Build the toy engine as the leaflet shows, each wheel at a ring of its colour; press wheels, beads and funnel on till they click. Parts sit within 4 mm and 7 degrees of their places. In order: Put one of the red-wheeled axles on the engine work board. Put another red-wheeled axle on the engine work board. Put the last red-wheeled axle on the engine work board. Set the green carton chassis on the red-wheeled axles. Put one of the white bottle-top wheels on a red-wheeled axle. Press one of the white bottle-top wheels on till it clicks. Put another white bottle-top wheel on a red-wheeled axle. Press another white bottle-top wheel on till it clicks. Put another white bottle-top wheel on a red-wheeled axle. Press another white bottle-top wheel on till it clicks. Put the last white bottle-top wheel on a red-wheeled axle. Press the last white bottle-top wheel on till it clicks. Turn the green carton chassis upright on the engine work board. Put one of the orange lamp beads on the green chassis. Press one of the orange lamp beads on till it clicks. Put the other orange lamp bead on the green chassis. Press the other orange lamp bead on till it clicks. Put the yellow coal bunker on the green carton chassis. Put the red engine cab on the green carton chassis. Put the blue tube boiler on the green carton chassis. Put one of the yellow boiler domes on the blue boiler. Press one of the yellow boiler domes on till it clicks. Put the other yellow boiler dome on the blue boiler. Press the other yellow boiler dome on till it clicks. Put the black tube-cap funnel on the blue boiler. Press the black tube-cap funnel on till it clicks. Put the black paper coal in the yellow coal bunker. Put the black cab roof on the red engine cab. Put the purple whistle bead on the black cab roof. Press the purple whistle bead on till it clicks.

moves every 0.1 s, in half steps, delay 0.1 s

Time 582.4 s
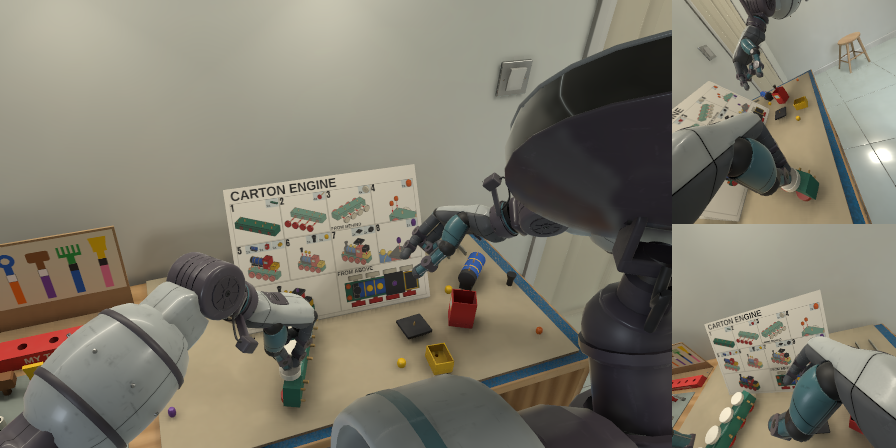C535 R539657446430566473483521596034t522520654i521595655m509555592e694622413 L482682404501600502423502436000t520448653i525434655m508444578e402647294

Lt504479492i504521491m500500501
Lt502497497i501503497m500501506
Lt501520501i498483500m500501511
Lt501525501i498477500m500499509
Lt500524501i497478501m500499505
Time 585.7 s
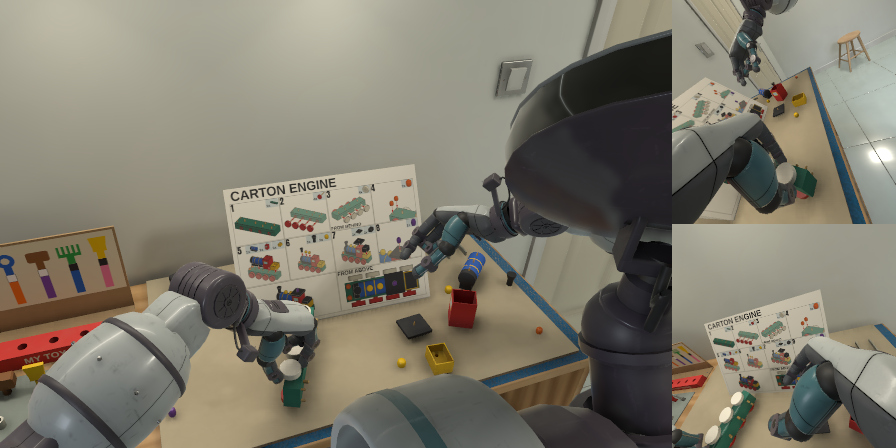C535 R539657446430566473483521596034t522520654i521595655m509555592e694622413 L482686405501600502423502436018t521469653i523416655m509446584e402648294

L500492500
Lt501493499m500500497
Lm500499498
hold
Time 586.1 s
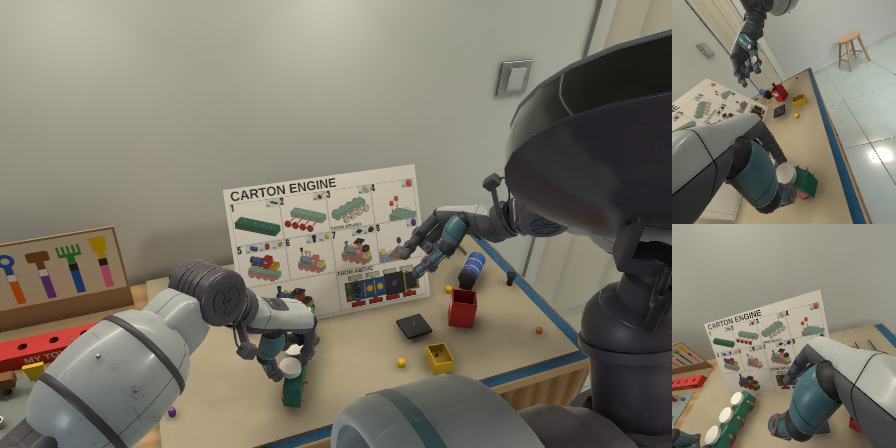C535 R539657446430566473483521596034t522520654i521595655m509555592e694622413 L482685405501600502423502436018t521469653i523415655m509446581e402648294

Lm500498498
L500498500
hold
L500496500
L500494500
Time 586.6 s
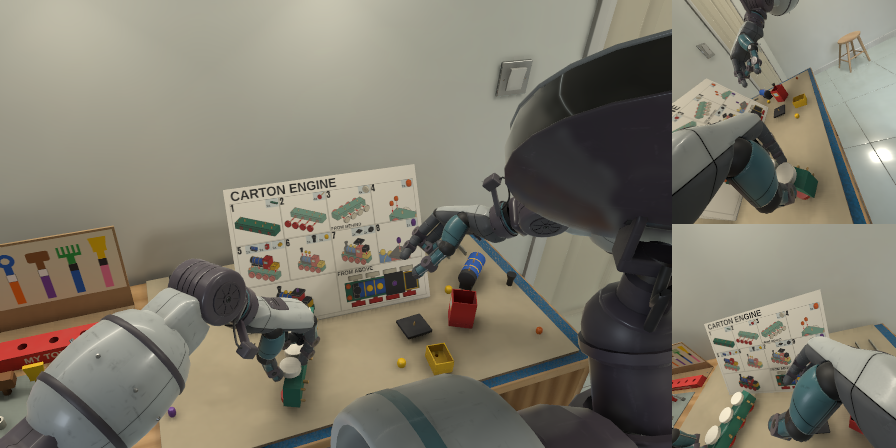C535 R539657446430566473483521596034t522520654i521595655m509555592e694622413 L482685405501600502423502436019t521469653i523415655m509444579e402648294

hold
hold
hold
L500496500
L500490500
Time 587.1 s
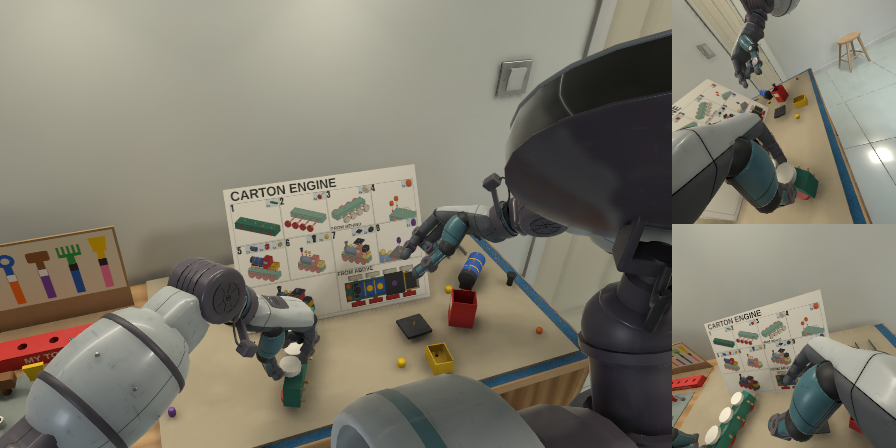C535 R539657446430566473483521596034t522520654i521595655m509555592e694622413 L482684405501600502423502436019t521469653i523415655m509444579e402647294

L500490500
L500494500
hold
L500498500
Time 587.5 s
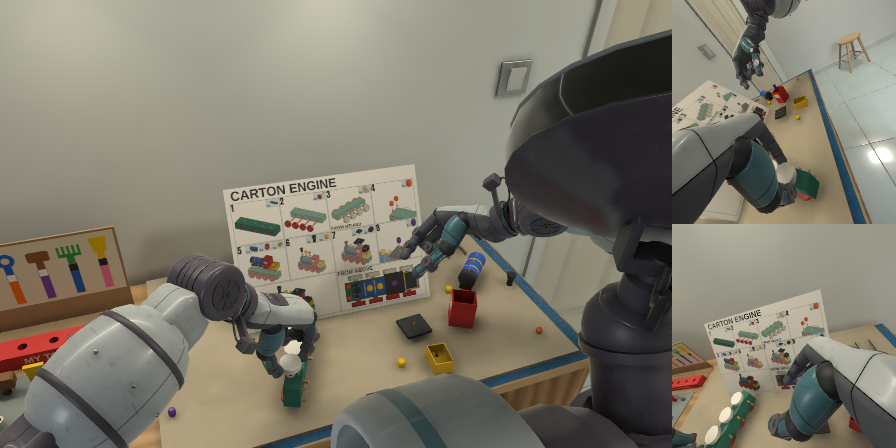C535 R539657446430566473483521596034t522520654i521595655m509555592e694622413 L482682405501600502423502436019t521469653i523415655m509444579e402647294

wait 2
L500502500
L500504500
L500506500
hold
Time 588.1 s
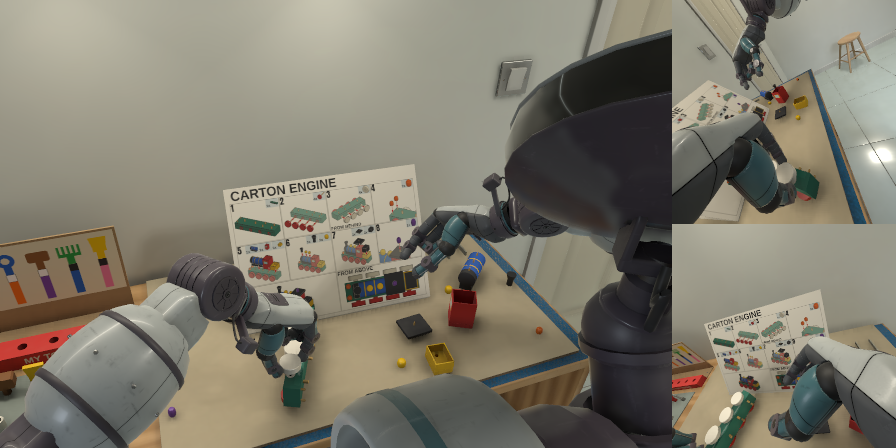C535 R539657446430566473483521596034t522520654i521595655m509555592e694622413 L482683405501600502423502436019t521469653i523415655m509444579e402647294

hold
hold
L500502500
L500504500
L500506500
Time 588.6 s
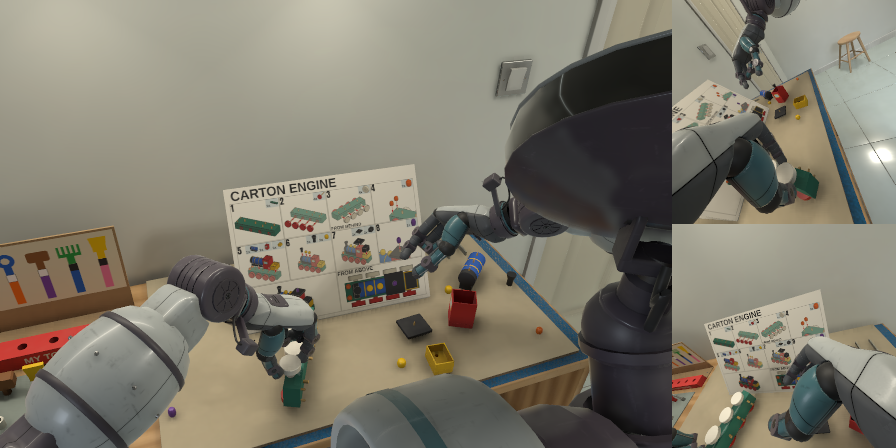C535 R539657446430566473483521596034t522520654i521595655m509555592e694622413 L482683405501600502423502436019t521469653i523415655m509444579e402647294

L500506500
L500508500
L500510500
L500510500
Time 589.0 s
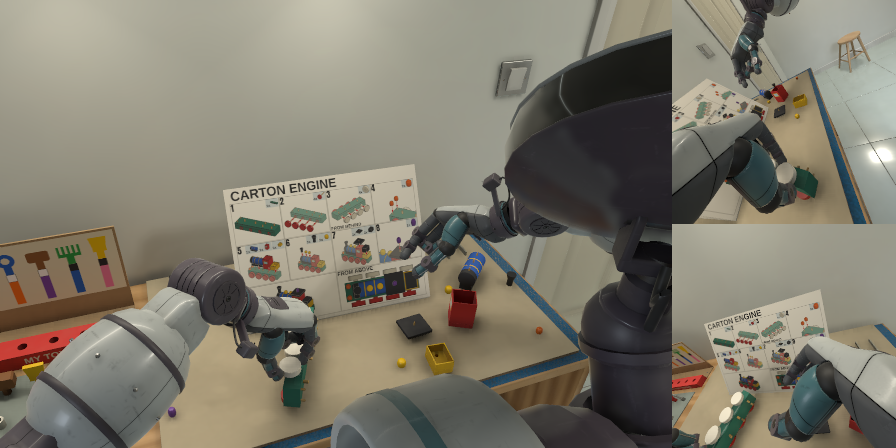C535 R539657446430566473483521596034t522520654i521595655m509555592e694622413 L482685405501600502423502436019t521469653i523415655m509444579e402648294

L500508500
L500506500
hold
hold
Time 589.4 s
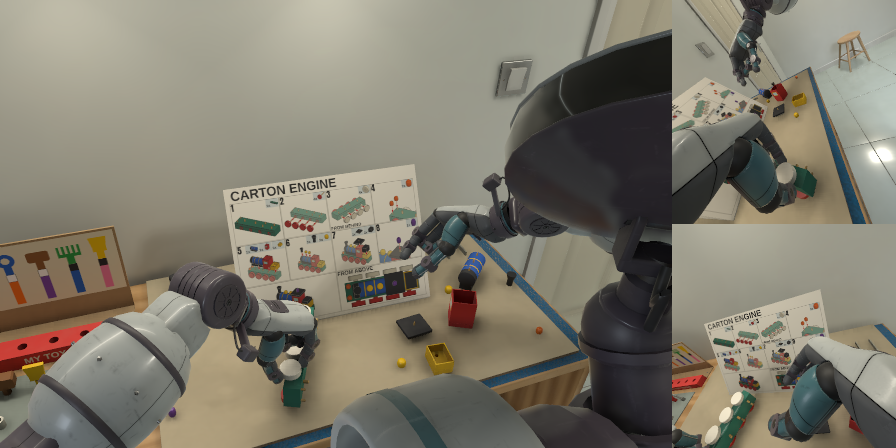C535 R539657446430566473483521596034t522520654i521595655m509555592e694622413 L482686405501600502423502436019t521469653i523415655m509444579e402648294

Lt501495499i500505499
Lt500498500i500502500
Lt500501500i500499500
hold
Lt500501500i500499500
Lt500501500i500499500
Lt500503500i500497500
hold
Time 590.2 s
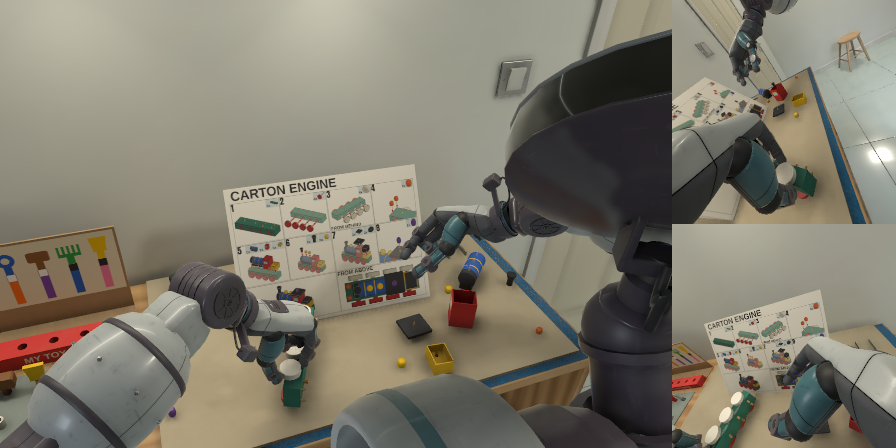C535 R539657446430566473483521596034t522520654i521595655m509555592e694622413 L482686405501600502423502436022t521471653i523413655m509444579e402648294

Lm500501503
Lt501500500m500501507
L500498500m500500507
L500494500m500500508
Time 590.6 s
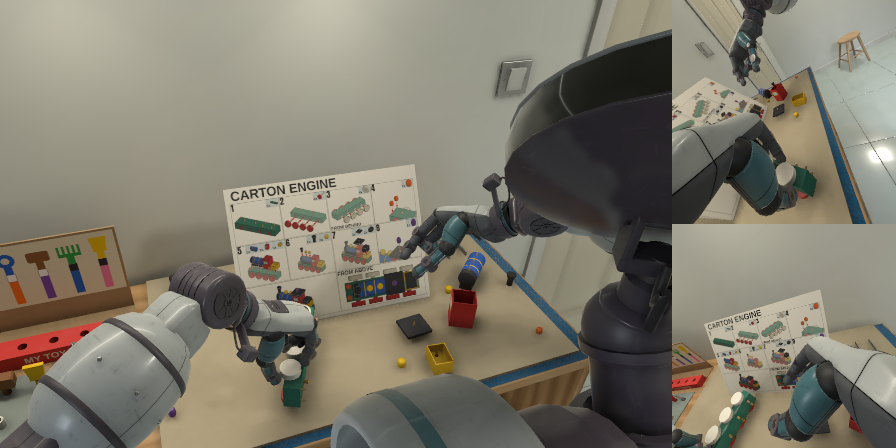C535 R539657446430566473483521596034t522520654i521595655m509555592e694622413 L482686405501600502423502436025t521473653i523411655m509445583e402648294

L500488500m500500507
L499478498m500501506
L499470498m500500503
L500478500m500500502
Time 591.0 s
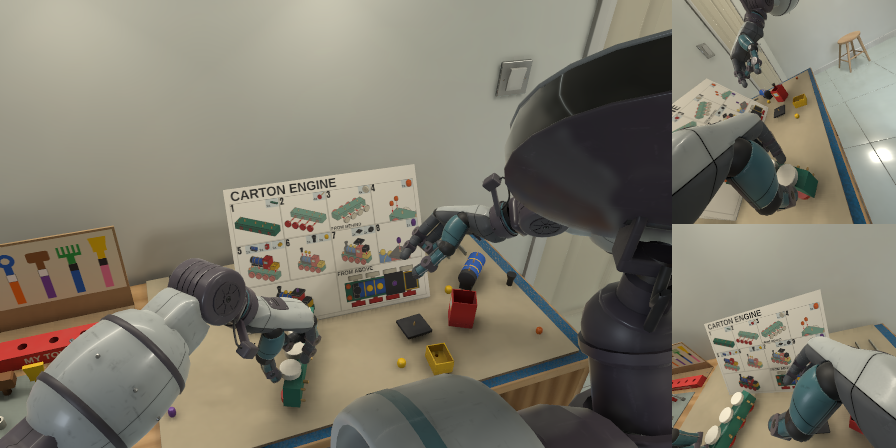C535 R539657446430566473483521596034t522520654i521595655m509555592e694622413 L481684405501600502423502436024t522473653i523411655m509446591e402648294

L500492500
hold
hold
Lt500497500i500505500
Lt499495500i500506500
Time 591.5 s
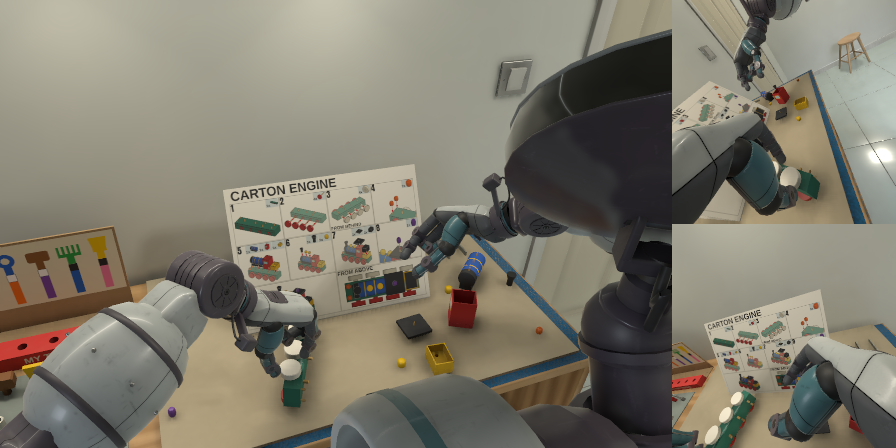C535 R539657446430566473483521596034t522520654i521595655m509555592e694622413 L481681405501600502423502436024t522473653i523411655m509446593e402647295

Li500506500
Lt500496500i501507500
Lt500496500i501507500
Li501507500
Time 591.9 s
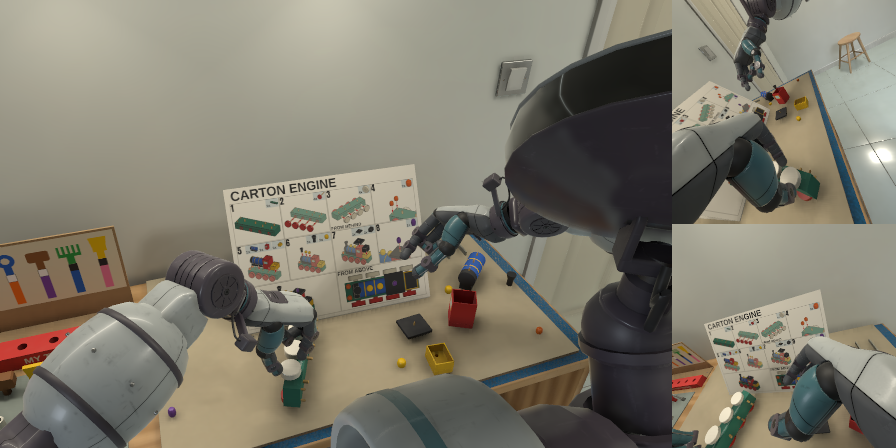C535 R539657446430566473483521596034t522520654i521595655m509555592e694622413 L481681405501600502423502436015t521468653i523419655m509446593e402647295

Lt500496500i500506500
Lt500496500i500506500
Lt500496500i501506500
Lt500496500i501507500
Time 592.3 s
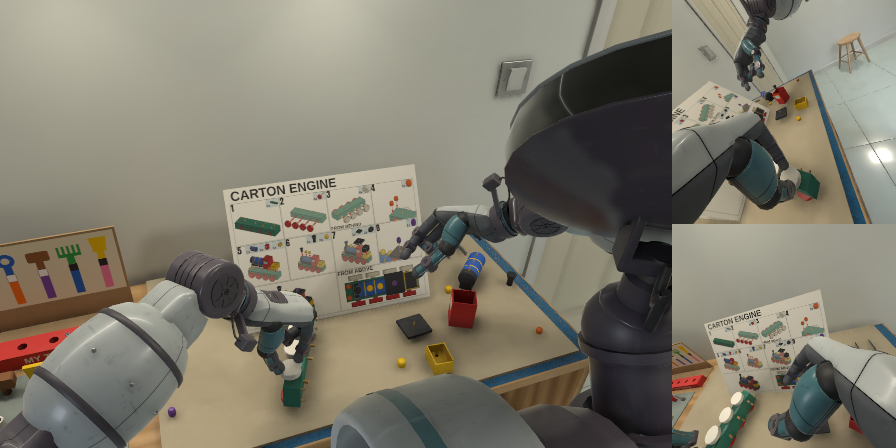C535 R539657446430566473483521596034t522520654i521595655m509555592e694622413 L481681405501600502423502436006t521463653i524427655m509446593e402647295

Lt500496500i501507500
Lt500495500i501506499
Lt500495500
Lt500495500
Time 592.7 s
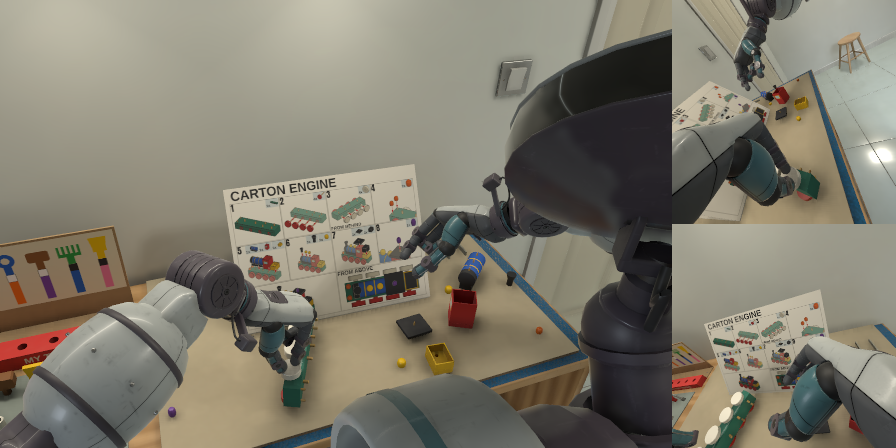C535 R539657446430566473483521596034t522520654i521595655m509555592e694622413 L481681405501600502423502436000t522459653i525434656m509446593e402647295

Lt500495500
Lt500495500
Lt500495500
L500502500
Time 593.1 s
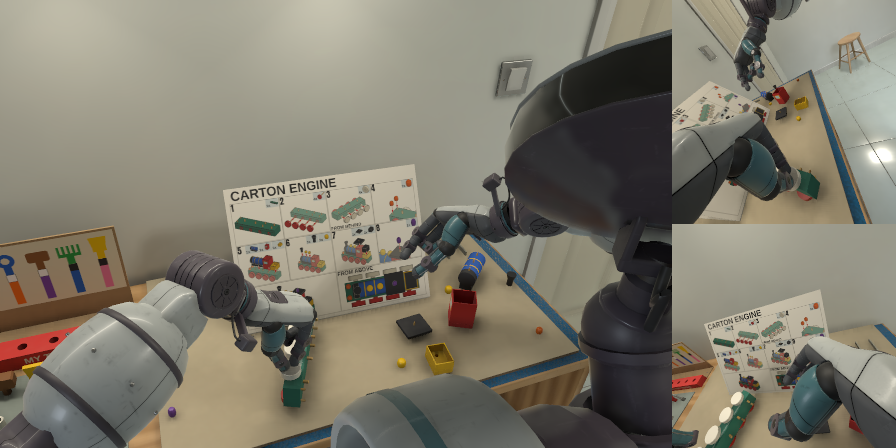C535 R539657446430566473483521596034t522520654i521595655m509555592e694622413 L481681405501600502423502436000t522453654i525435655m509446593e402647295

L500504500t500493498i500506498m500500499
Lt500496498i500504499m500501496
L500504500
L500510500m500500496
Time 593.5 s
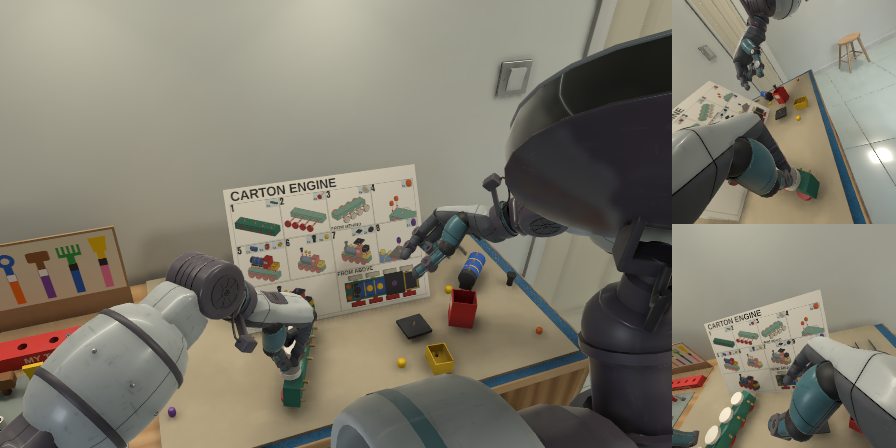C535 R539657446430566473483521596034t522520654i521595655m509555592e694622413 L481681405501600502423502436000t521451653i525435655m509446592e402647294

L500514500i501504499m500500497
L500518500t501492498i501508498m500499497
L500524500t502483495i503517494
L500530500t503474490i505525489m500500497
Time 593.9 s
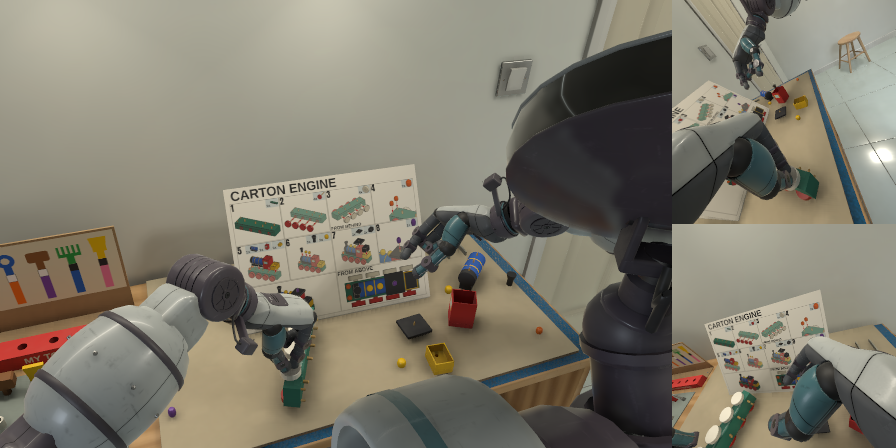C535 R539657446430566473483521596034t522520654i521595655m509555592e694622413 L482682405501600502423502436000t521452653i525436655m509446587e402647294

L498534501t503473490i505525489m500500496
L499538503t502483495i503513495
L498540501i502513495
Lt501488497i501508497m500500501
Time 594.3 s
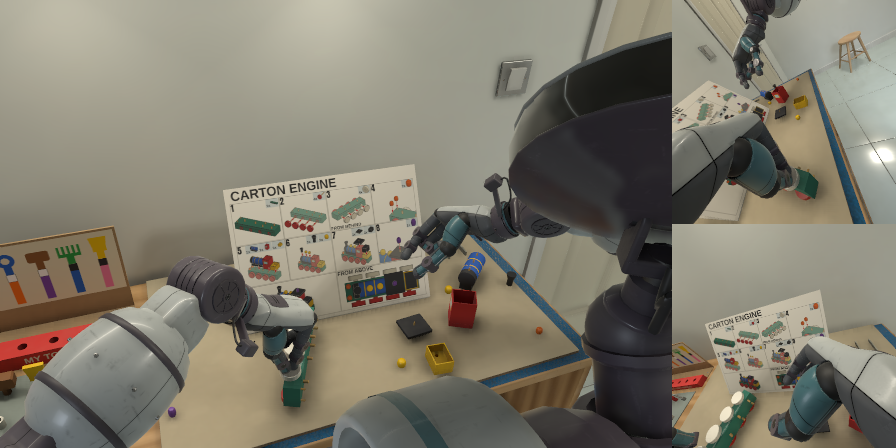C535 R539657446430566473483521596034t522520654i521595655m509555592e694622413 L482683404501600502423502436000t521451653i526438654m509445583e402648294

L498534501t502483494i502514494
L498522504m500500501
L498508504t504475490i504523490m500500499
L498498501t503473489i503525489m500499497
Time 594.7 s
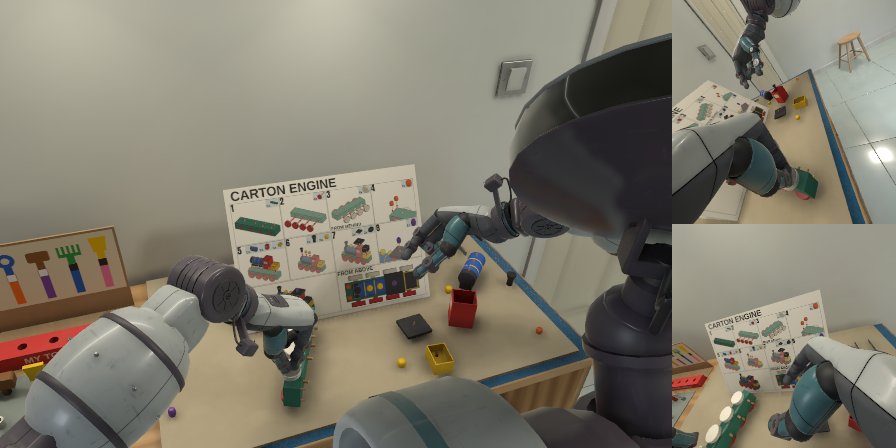C535 R539657446430566473483521596034t522520654i521595655m509555592e694622413 L482683404501600502423502436000t521450653i526437655m509445583e402648294

L500492500i503525489
L502492499t503476490i503523489m500499497
Lt502489496i500511496m500500499
Lt503485495i502514495m500501502
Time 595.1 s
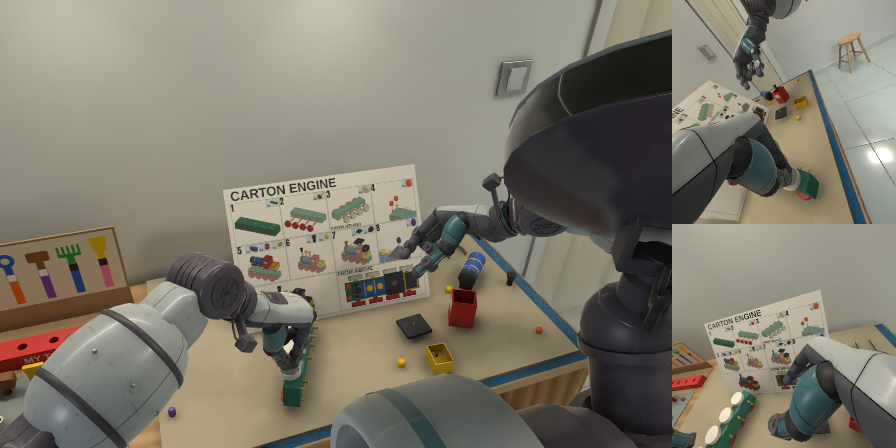C535 R539657446430566473483521596034t522520654i521595655m509555592e694622413 L482681405501600502423502436000t520449653i526437655m509444580e402647295

Lt504474490i504525489m500500501
Lt503488496i502512496m500500501
Lt501498500i498500500m500500503
Lt501499499i499499500m500501506
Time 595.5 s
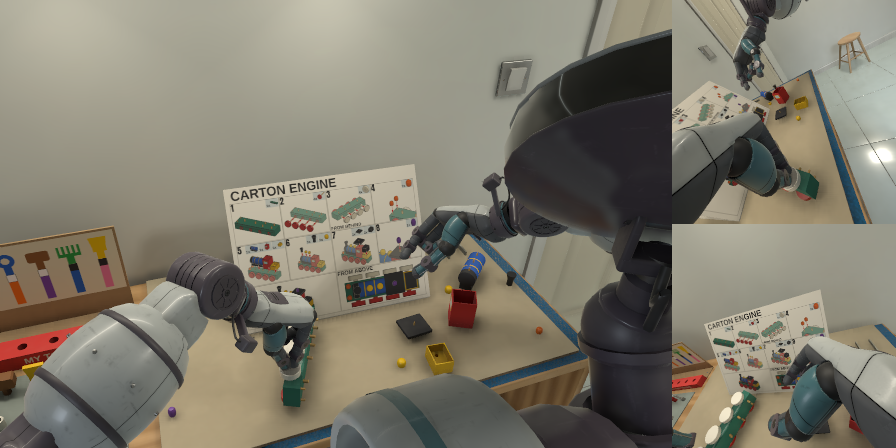C535 R539657446430566473483521596034t522520654i521595655m509555592e694622413 L481682405501600502423502436000t520450653i526437655m509445581e402647294

Li500499500m500501508
Lt502497499i501501500
Li500499500
Lt502497499m500500502
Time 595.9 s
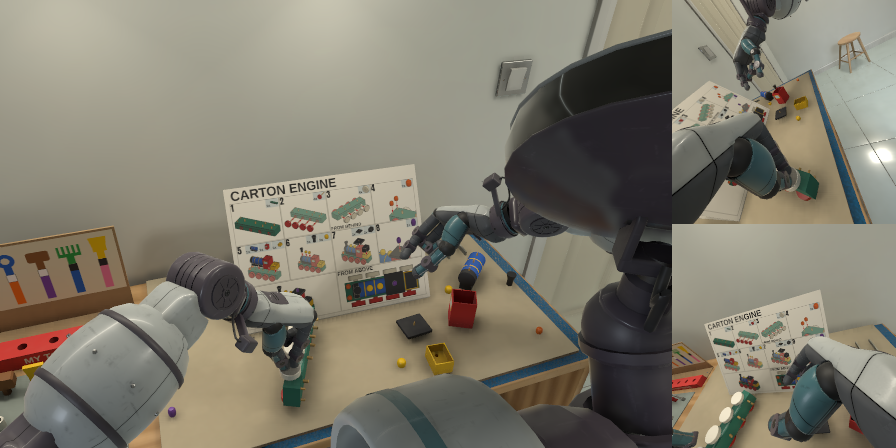C535 R539657446430566473483521596034t522520654i521595655m509555592e694622413 L481682405501600502423502436000t520452653i526436655m509446590e402647294

Lt501496499
Lt501497499i500498500
Lm500500501
hold
Lt501497499
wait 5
Lm500500499
hold
hold
hold
Li500497501
Lt501497499
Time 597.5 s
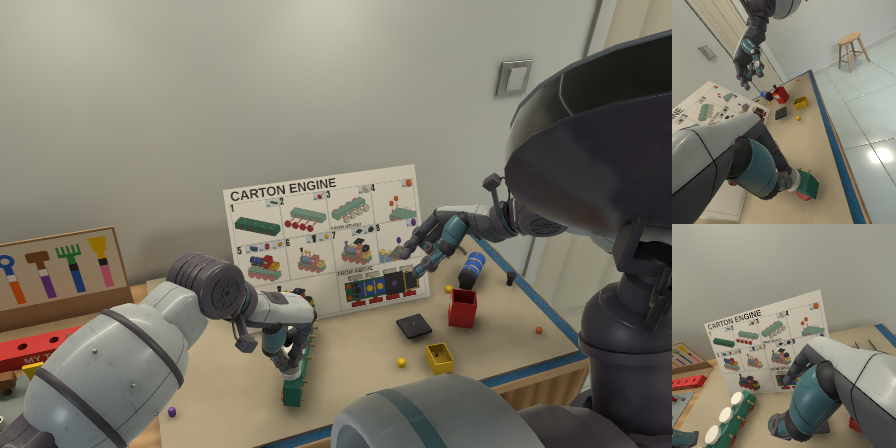C535 R539657446430566473483521596034t522520654i521595655m509555592e694622413 L481682405501600502423502436000t520453653i526437655m509446591e402647294

hold
Lt501496498i501501499m500500499
Lt501499499i500499500
Lt501510501i499486502m500500501
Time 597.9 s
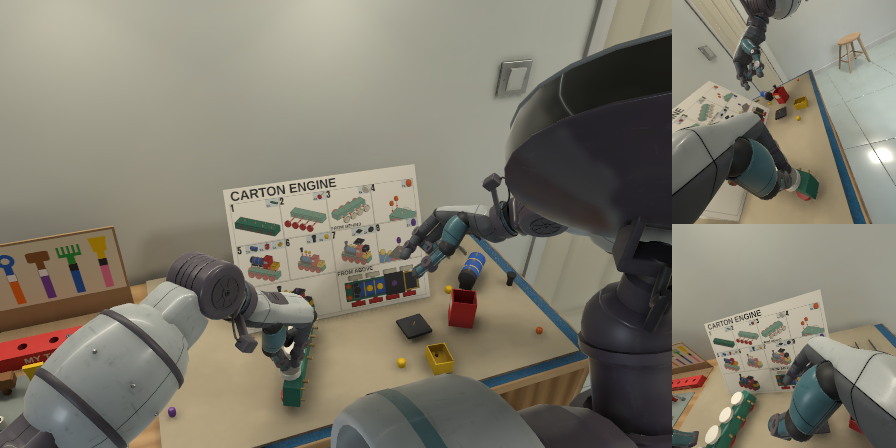C535 R539657446430566473483521596034t522520654i521595655m509555592e694622413 L481682405501600502423502436000t520452653i526435655m509446590e402647294

Lt501520500i498475501m500500503
Lt501521500i497474501
Li496479499
Li498492498
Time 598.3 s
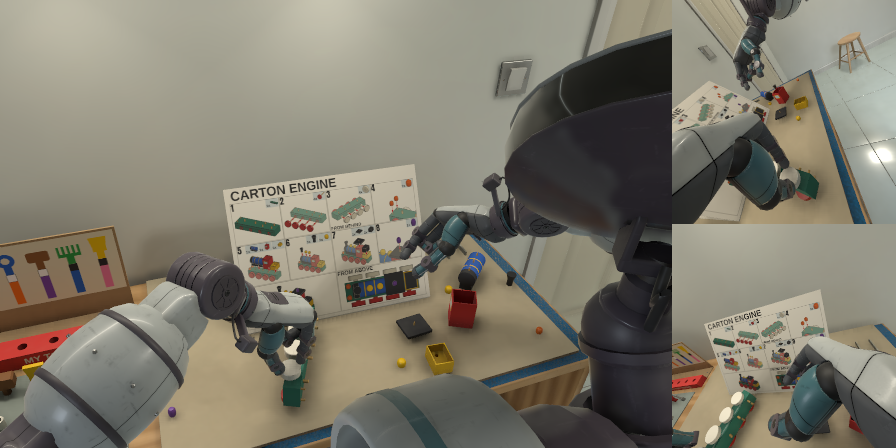C535 R539657446430566473483521596034t522520654i521595655m509555592e694622413 L481682405501600502423502436016t521468653i525417657m509446592e402647294

Lt500502500
Li500502499
Lt500499501
hold
Li499501500
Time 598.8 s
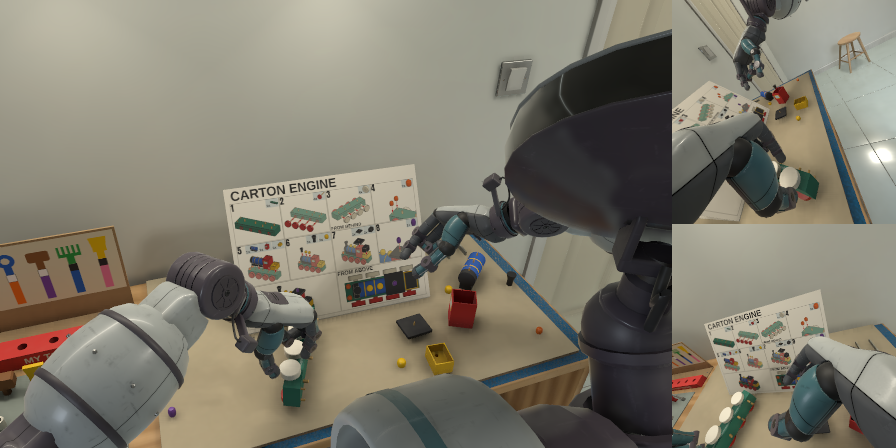C535 R539657446430566473483521596034t522520654i521595655m509555592e694622413 L481682405501600502423502436026t521474653i523410655m509446593e402647294

L499504503t500499500
L499510503
L498516501
L500518500
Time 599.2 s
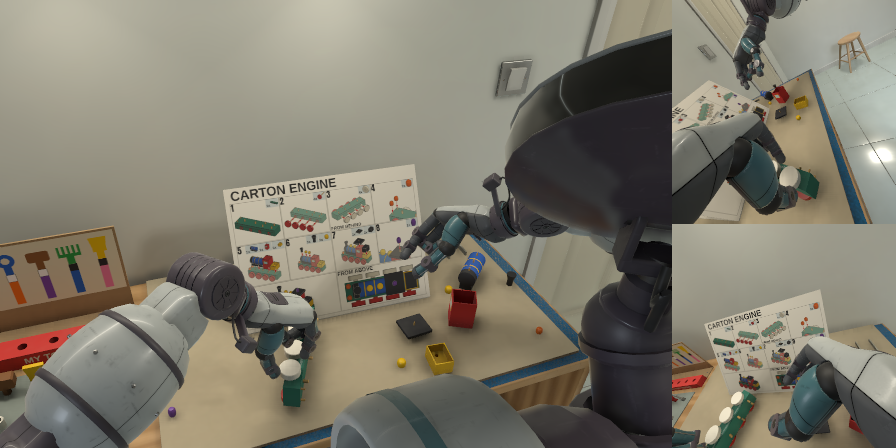C535 R539657446430566473483521596034t522520654i521595655m509555592e694622413 L481682405501600502423502436025t521473653i522410655m509446593e402648295

L500518500
L500514500
hold
L500502500
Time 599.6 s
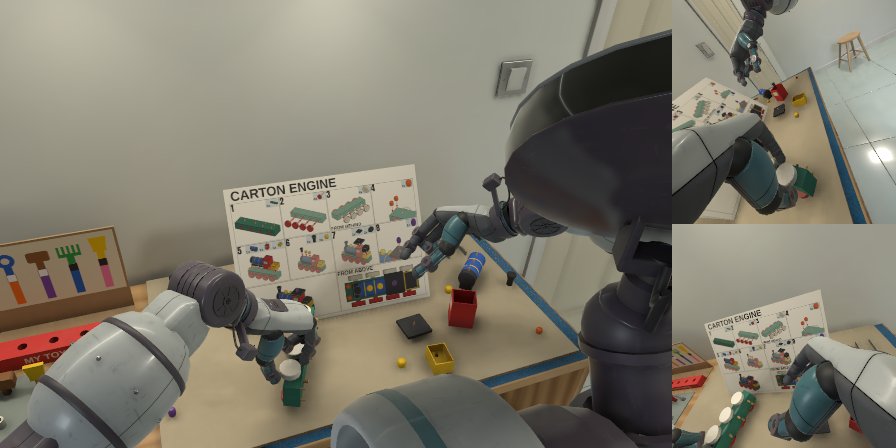C535 R539657446430566473483521596034t522520654i521595655m509555592e694622413 L481686405501600502423502436025t521473653i522410655m509446593e402649294

hold
Lt500499500i500502500
Lt500496500i501506500
Lt500495500i501507500
Lt500495500i501507500
Lt500499499i500503499
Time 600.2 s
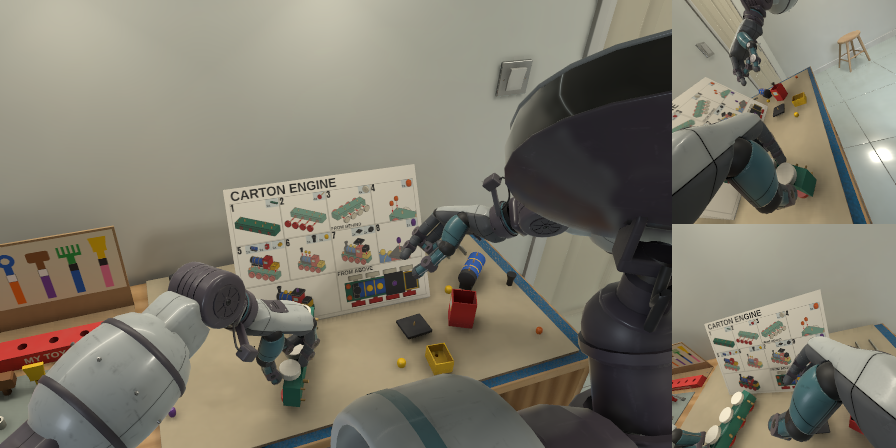C535 R539657446430566473483521596034t522520654i521595655m509555592e694622413 L481686405501600502423502436020t521471653i523414655m509446593e402649294

Lt500496499i500505499m500500499
Lt501492498i501508498m500501496
hold
Lm500500496
Lm500500496
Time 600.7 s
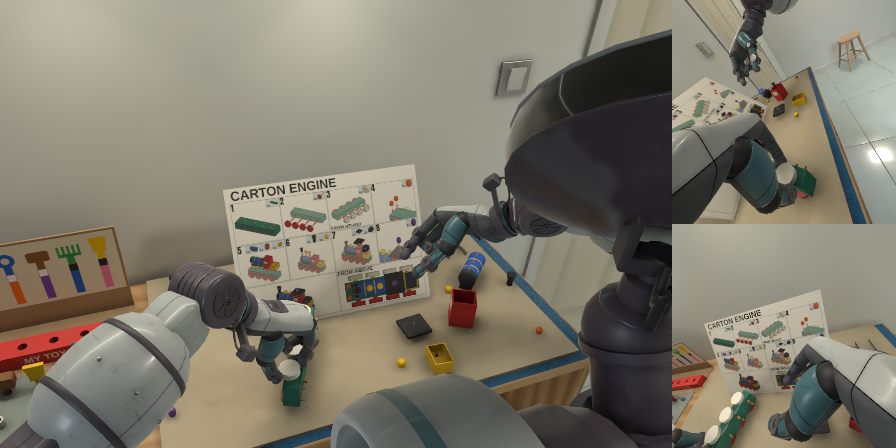C535 R539657446430566473483521596034t522520654i521595655m509555592e694622413 L481686405501600502423502436018t521470653i523416655m509447590e402649294

Lm500500496
L500498500m500500496
L500492500
L500490500m500500496
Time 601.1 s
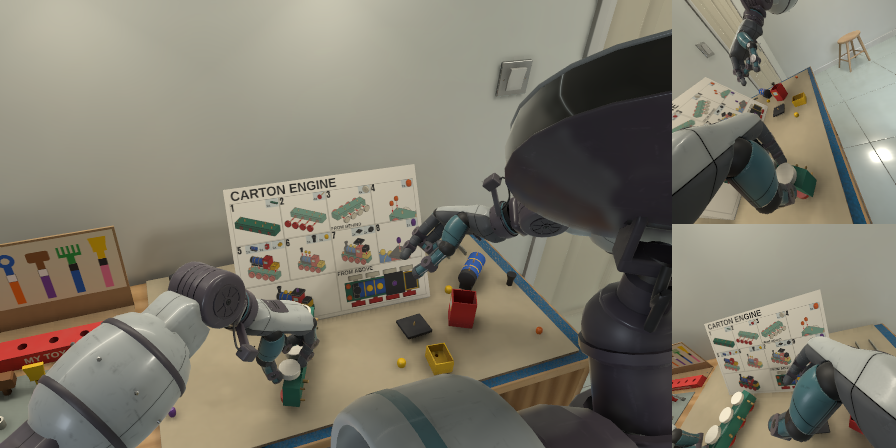C535 R539657446430566473483521596034t522520654i521595655m509555592e694622413 L481686405501600502423502436018t521470653i523416655m509446585e402649294

Le496490500
Lm500500497
Lm500499498
hold
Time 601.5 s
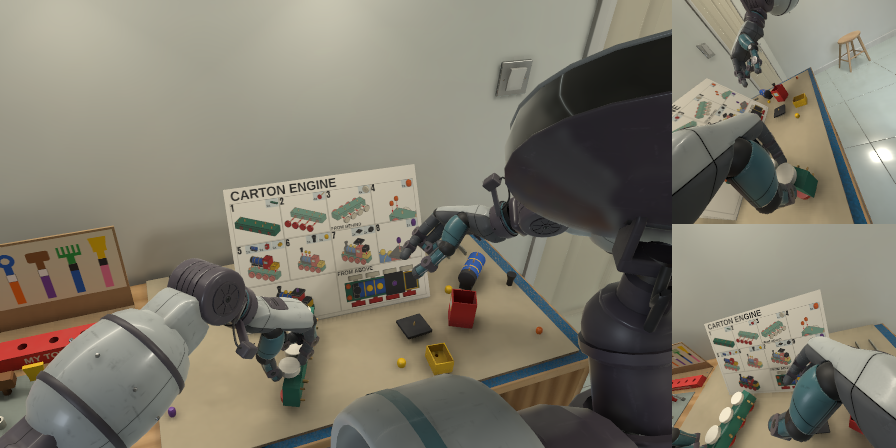C535 R539657446430566473483521596034t522520654i521595655m509555592e694622413 L481685405501600502423502436018t521470653i523416655m509446581e402647294

hold
L500498500m500499499
L500496500
L500494500
hold
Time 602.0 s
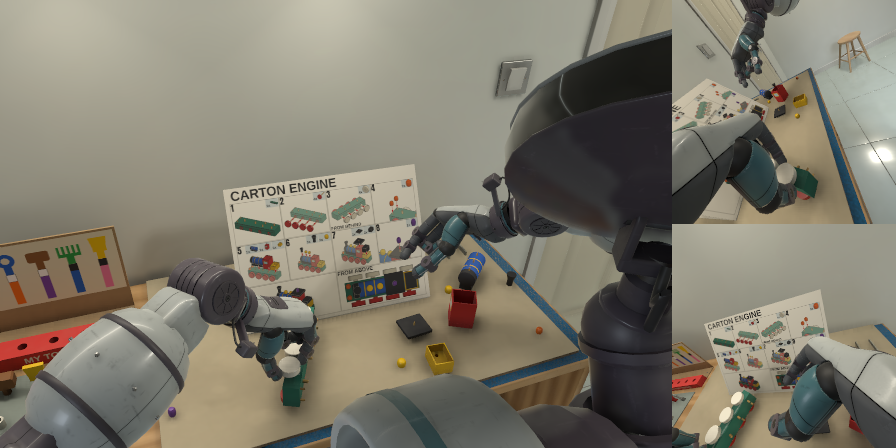C535 R539657446430566473483521596034t522520654i521595655m509555592e694622413 L481684405501600502423502436019t521470653i523416655m509445579e402647294

L500498500
hold
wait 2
L500496500
L500494500
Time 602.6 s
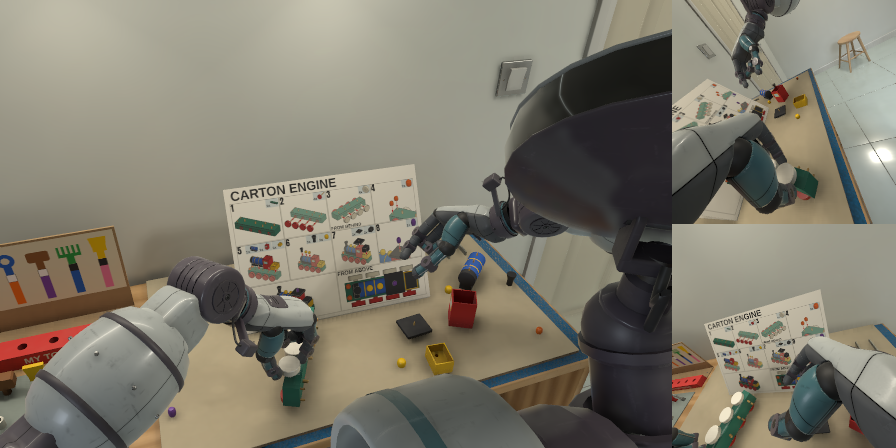C535 R539657446430566473483521596034t522520654i521595655m509555592e694622413 L481684405501600502423502436019t521470653i523416655m509445579e402647294

L500492500
L500492500
L500494500
hold
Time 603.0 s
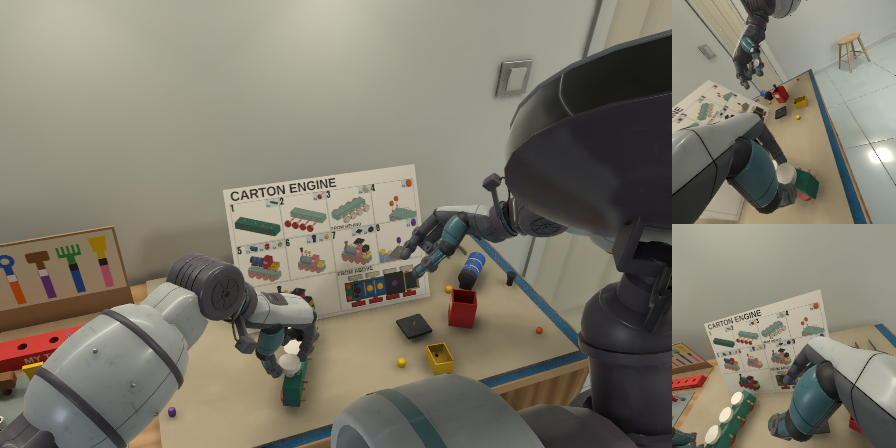C535 R539657446430566473483521596034t522520654i521595655m509555592e694622413 L481682405501600502423502436019t521470653i523416655m509445579e402647295

hold
L500502500
L501504502
L501504502
L500504500498500501500
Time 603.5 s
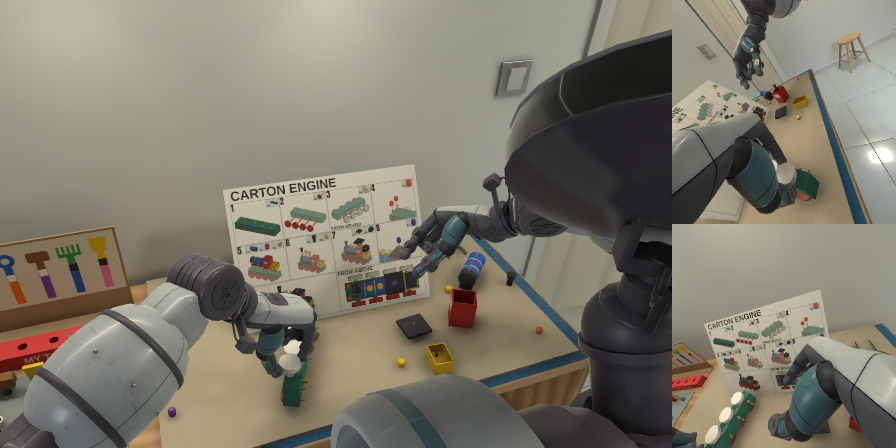C535 R539657446430566473483521596034t522520654i521595655m509555592e694622413 L481683405501600502423502436019t521470653i523416655m509445579e402647295

L500502500
hold
hold
hold
L502502499501500502500
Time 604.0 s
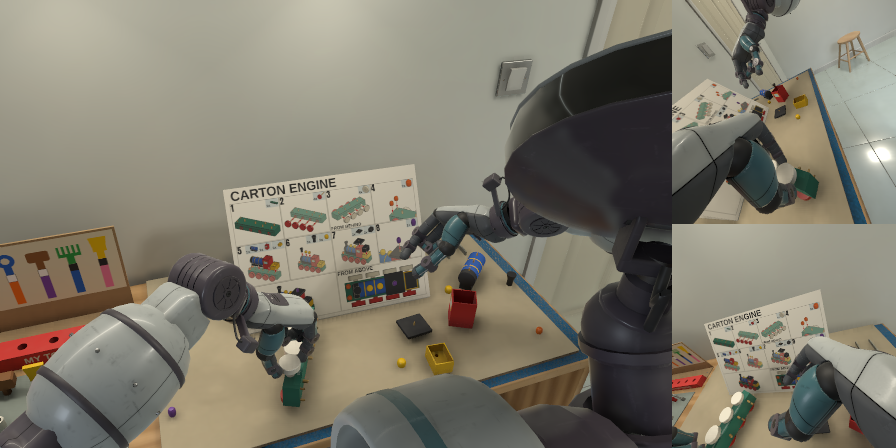C535 R539657446430566473483521596034t522520654i521595655m509555592e694622413 L481683405501600501423501436019t521470653i523416655m509445579e402647295

hold
L502506499
L500508500
L500508500
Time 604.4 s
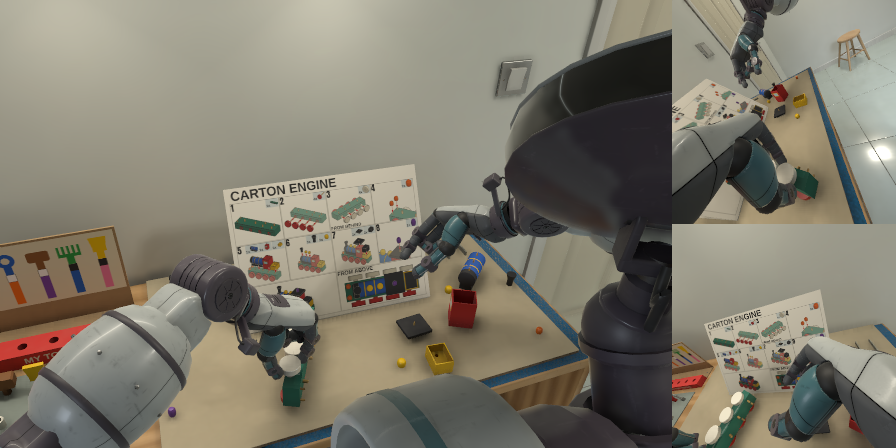C535 R539657446430566473483521596034t522520654i521595655m509555592e694622413 L482684405500600501423501436019t521470653i523416655m509445579e402647295

L500508500
L500510500
L500510500
hold
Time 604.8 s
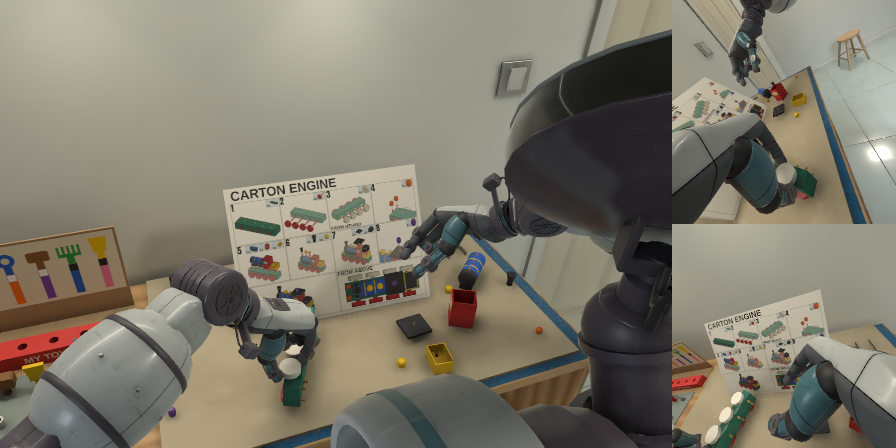C535 R539657446430566473483521596034t522520654i521595655m509555592e694622413 L482686405500600501423501436019t521470653i523416655m509445579e402648295

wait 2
Lt500496499i500504499
Lt499500500i500501500
Lt500501500i500499500
hold
Lt501501500i500499500
Li500499500
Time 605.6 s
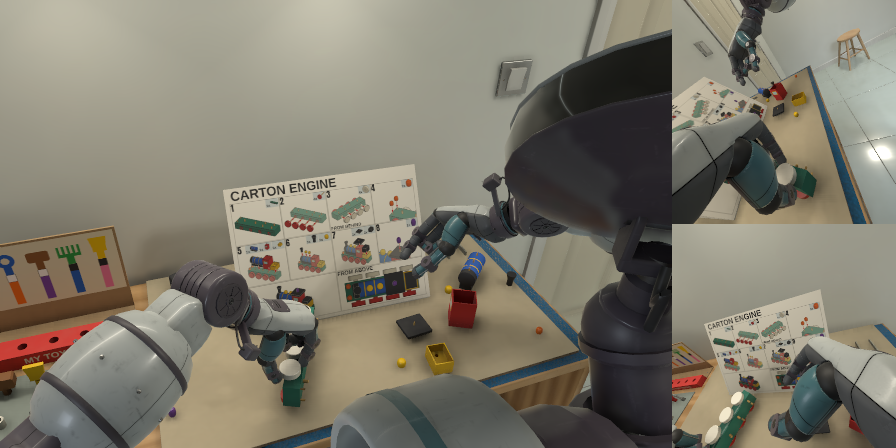C535 R539657446430566473483521596034t522520654i521595655m509555592e694622413 L482686405500600501423501436021t521471653i523415655m509445579e402648295

Lt500503500i499497500
Li500498500
Lt500502500i500497500m500501503
Lt500499500m500501507
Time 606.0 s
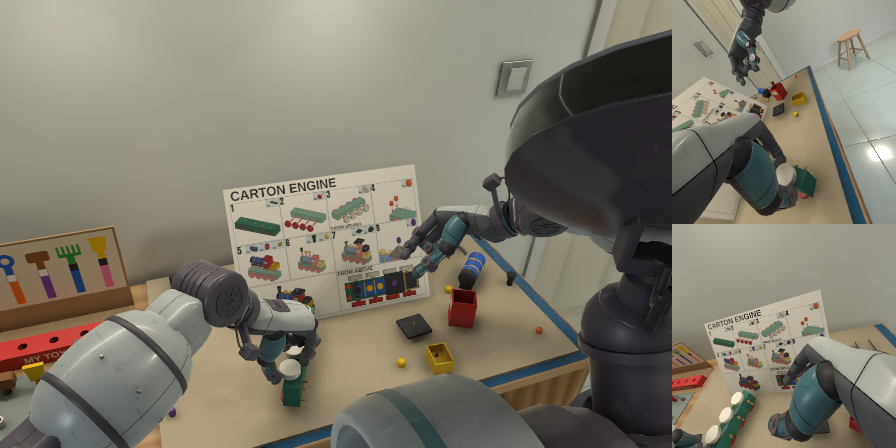C535 R539657446430566473483521596034t522520654i521595655m509555592e694622413 L482686405500600501423501436025t521474653i522412655m509445579e402648295

L500498500t500499500m500502509
L500492500m500501509
L499482498m500500507
L499472498
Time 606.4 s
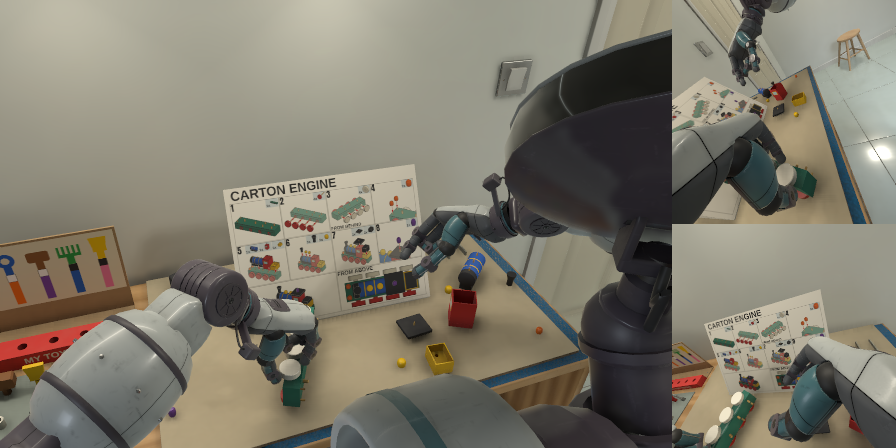C535 R539657446430566473483521596034t522520654i521595655m509555592e694622413 L482685405500600501423501436024t521473653i522411655m509447589e402647295

L499474498
L499486498
hold
L498500501
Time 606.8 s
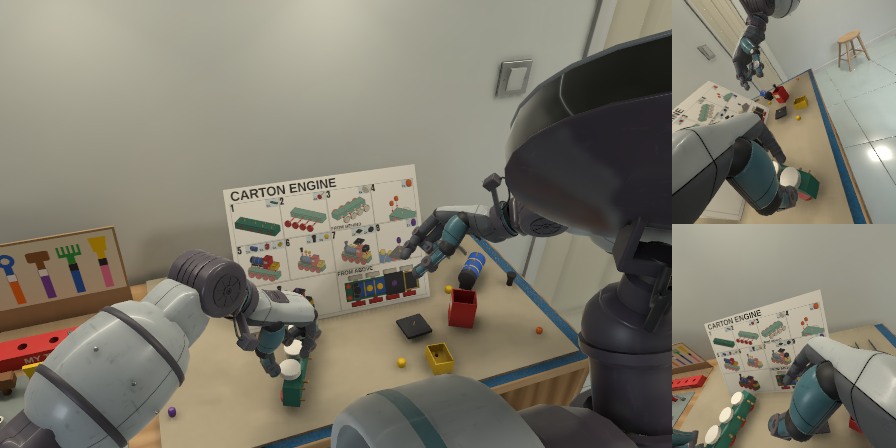C535 R539657446430566473483521596034t522520654i521595655m509555592e694622413 L481681404500600501423501436024t521473653i522411655m509446592e402646295

hold
hold
Lt500499500i500503500
Lt500495500i500506500
Li500506500
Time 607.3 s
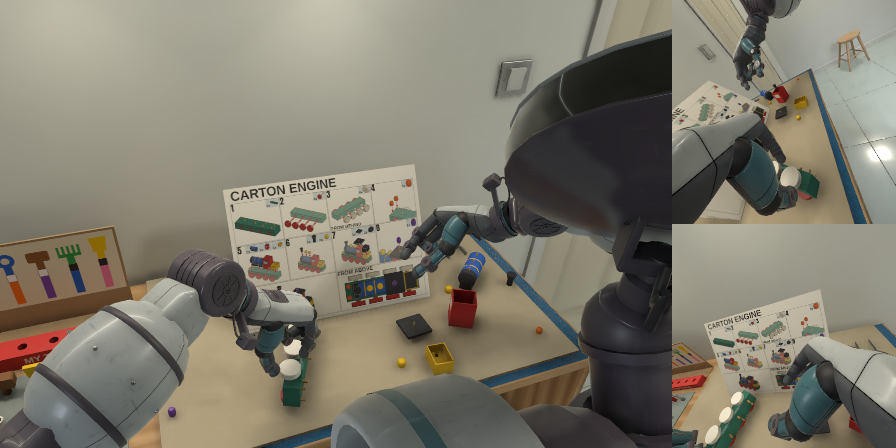C535 R539657446430566473483521596034t522520654i521595655m509555592e694622413 L481681405500600501423501436024t521473653i522411655m509446592e402646295

Lt500496500i501506500
Lt500496500i501506500
Li501506500
Lt500496500i501506500
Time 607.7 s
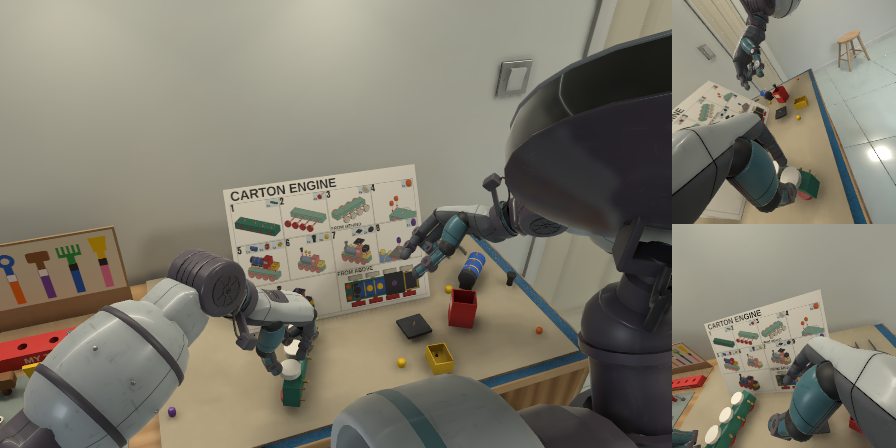C535 R539657446430566473483521596034t522520654i521595655m509555592e694622413 L481681405500600501423501436015t522468653i523418655m509446592e402646295

Lt500496500i501506500
Lt500496500i501506500
Lt499496500i500506500m500500501
Lt499496500i500506500
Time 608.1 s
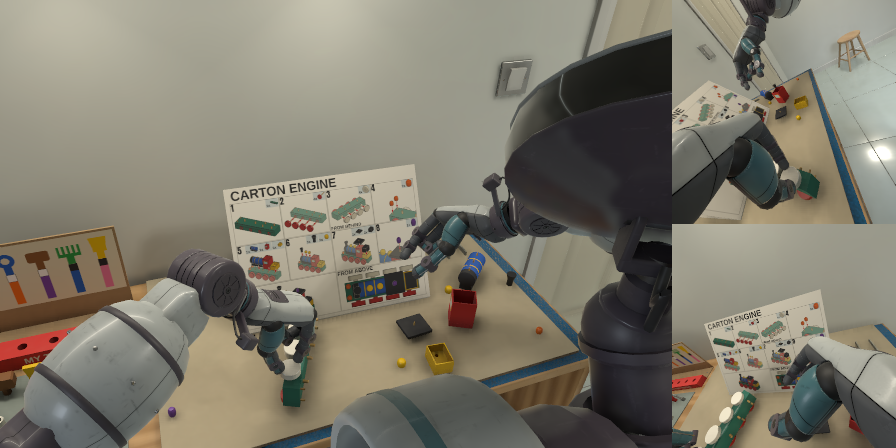C535 R539657446430566473483521596034t522520654i521595655m509555592e694622413 L481681405500600501423501436006t522463653i524427655m509446592e402646295

Lt500496500i501506500
Lt500495500i501506500
Lt500495500
Lt500495500
